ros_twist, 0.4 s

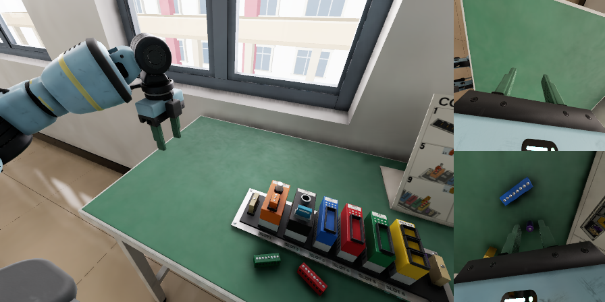R 600 -465 25, 0 0 -100, 97 24 0, 36. L 550 359 147, 1 0 -100, 100 -1 1, 53. Base. Camera 220 37 434, 73 34 -60, 42 -91 0

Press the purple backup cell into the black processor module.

right_twist: {linear: {x: 0.000, y: 0.000, z: 0.000}, angular: {x: 0.00, y: 0.00, z: 0.00}}
right_gripper: {position: 0.000}
left_twist: {linear: {x: 0.000, y: 0.000, z: 0.000}, angular: {x: 0.00, y: 0.00, z: 0.00}}
left_gripper: {position: 0.053}
cmd_vel: {linear: {x: 0.000, y: 0.000}, angular: {z: 0.000}}
